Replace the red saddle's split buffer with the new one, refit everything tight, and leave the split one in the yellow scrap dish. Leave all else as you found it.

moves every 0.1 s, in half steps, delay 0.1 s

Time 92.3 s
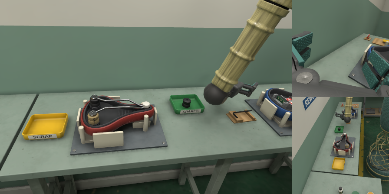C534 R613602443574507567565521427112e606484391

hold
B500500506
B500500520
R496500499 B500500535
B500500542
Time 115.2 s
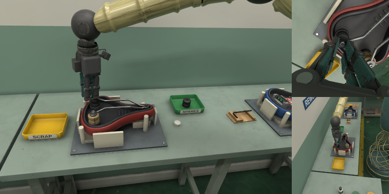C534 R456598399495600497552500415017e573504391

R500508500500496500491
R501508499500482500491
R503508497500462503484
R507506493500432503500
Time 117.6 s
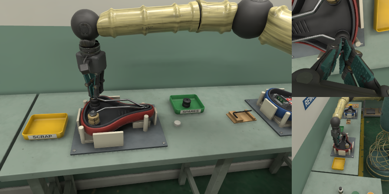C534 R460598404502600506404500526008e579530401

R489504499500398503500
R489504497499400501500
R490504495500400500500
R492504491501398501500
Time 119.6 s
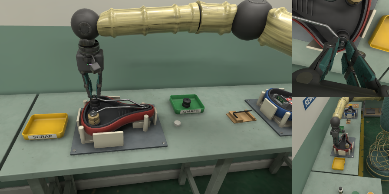C534 R459598404500600506400501498018e579531402

R511498498500600500500
R510500494500600497500
R508500491500600497500
R508500491500600500500
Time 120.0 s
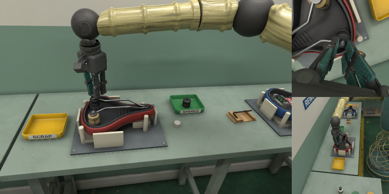C534 R462598403505600504427500568018e579528401

R508498491500600500500
R505498490499600499500e500502500
R499500487499600499500e499500499
R499502487500600497500e500492497
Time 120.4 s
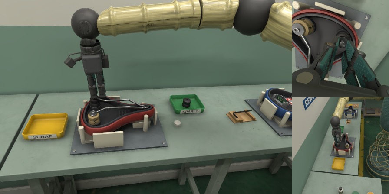C534 R463597401506600500495500600018e579527401

R498498489500600497500e500492497
R495498488500600500500e499492499
R492500491500600500500
R491500492499600499500
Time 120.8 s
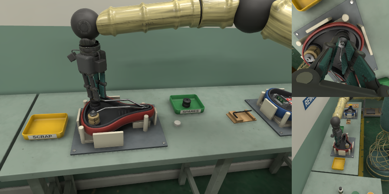C534 R462597398505600496566500575018e578525400

R491500492499600499500
R490500495501600499500
R489498499501600499500
R489498499500600500500
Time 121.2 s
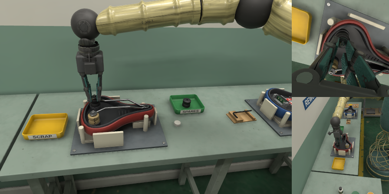C534 R460597397501600494600499509018e578522399

R489500502500600500500
R490500504499600499500
R491502505499598499500
R491502508500598500500
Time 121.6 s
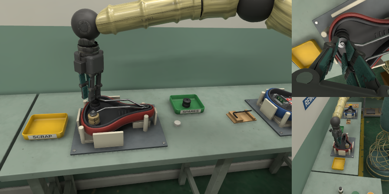C534 R457598398497600495578499437018e577517398

R492504509500594500500
R497502505500562500500
R499502501500524500500
hold
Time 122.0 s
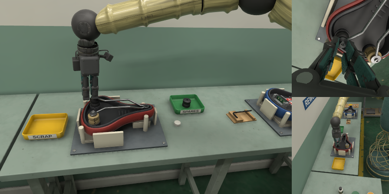C534 R456598399494600498532500405018e576512396

hold
R501502499500482500482
R502502496500462500500
R505502493500436500500
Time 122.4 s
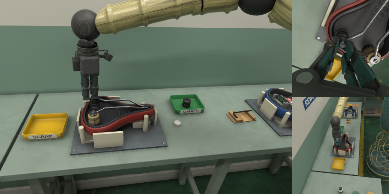C534 R456598399495600497540500409011e576512396

R507502493500412500500
R509502492500400503500
R510502494500398503500
R512502495499398501500
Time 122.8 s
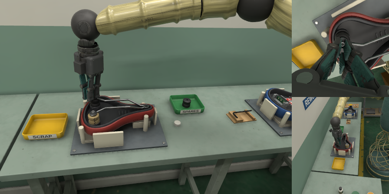C534 R458598397497600495588500452008e577517398

R511502498500400500500
R511502501500398500500
R511502503499398501500
R510502505499398501500
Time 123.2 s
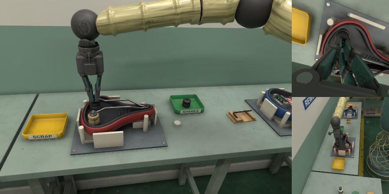C534 R460598397502600494596499527008e578522399

R511502506500398503500
R509502508501398501500
R506502510500398500500
R504502510500398500500e500518503
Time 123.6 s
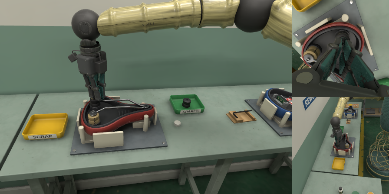C534 R463598399505600498542500591008e579526401

R502502511500398500500e502532506
R499502511500400500500
R497502511499398501500
R495502510499398501500
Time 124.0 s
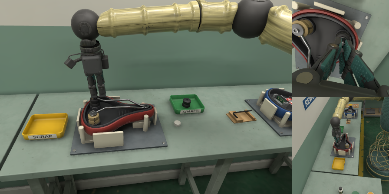C534 R463598401506600501477500597008e579530401

R492502509501400501500
R491502508501398501500
R490502506501398501500
R490504504501400501500
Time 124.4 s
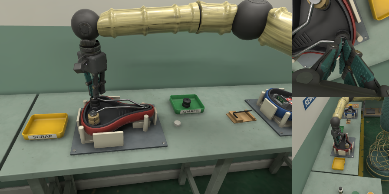C534 R461598403504600505415500553008e579531402

R489504502501400501500
R489504499500398500500
R489504497500398500500
R489504494500400503500
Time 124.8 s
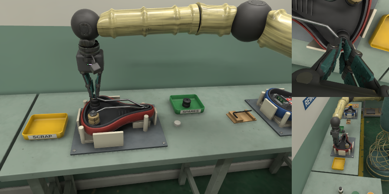C534 R459598404499600506402501479008e579532402

R491504492500400503500
R492504491500400500500
R494504490500402500500
R496504493501428501500
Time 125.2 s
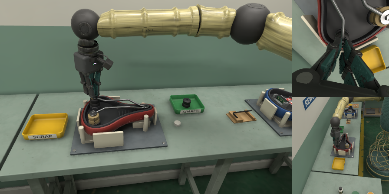C534 R456598402496600503443500418008e579535402

R499504496500468503500
hold
hold
R501504501500516500510
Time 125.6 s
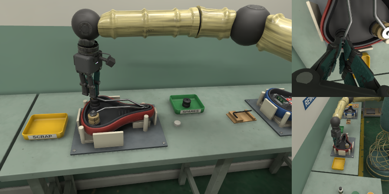C534 R456598402494600502463500407008e580536402

R503502503499536499500
R505500506500564497500e499498499
R507498507501588499500
R509498508501600499500
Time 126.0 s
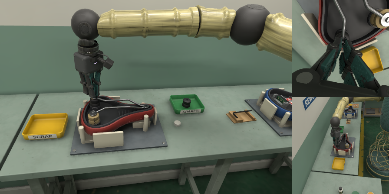C534 R457598403496600504433500426010e579535402

R511498506499602499500
R510498502499600499500
R511500501500600500500
R511500498500600500500
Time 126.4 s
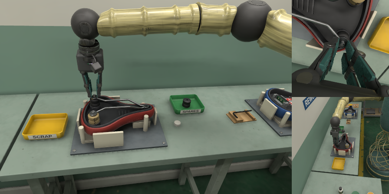C534 R459597404500600506400500494018e579532402

R513498496499600499500
R512498495500600497500e499498499
R509498492500598497500
R508500491499600499500
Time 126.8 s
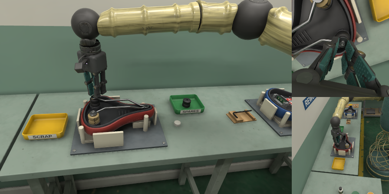C534 R462597403505600504431500572018e579531402

R505500490500600500500
R505500490501600499500
R502500487499600499500
R499500487499600499500
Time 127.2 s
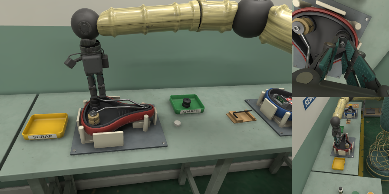C534 R463597401506600501491500600018e579529401

R498500489499600499500
R496498490500600500500
R494498490501600499500
R492500491500600497500e497494497
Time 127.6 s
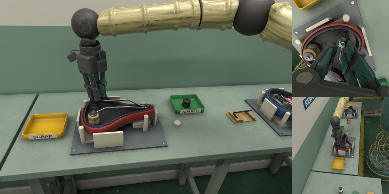C534 R462597398505600496563500578018e579527401

R489500494499600499500e499498499
R489500497500600500500
R490500498500600500500
R489498499500600500500
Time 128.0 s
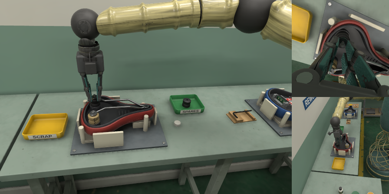C534 R460597397501600494599500513018e578526400

R489500502499600499500
R490500504499600499500
R491502505501600499500
R491502505501598499500
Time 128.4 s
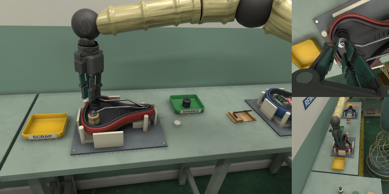C534 R457598398497600495580500440018e578521399

R491502508499596499500
R495504507499570499500e499490496
R498502504500530500500e503498500
hold
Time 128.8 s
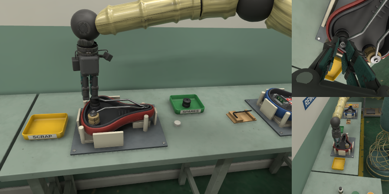C534 R456598399495600498533500406018e577517398

R501502499500500500500
hold
R501502499500500500482
R501502499500488500500
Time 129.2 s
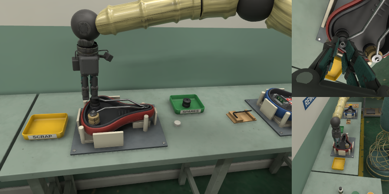C534 R456598399494600498532500405018e577517398

R503502497500472500500
R505500493500448500500
R506500492500420500500
R509500492499402501500
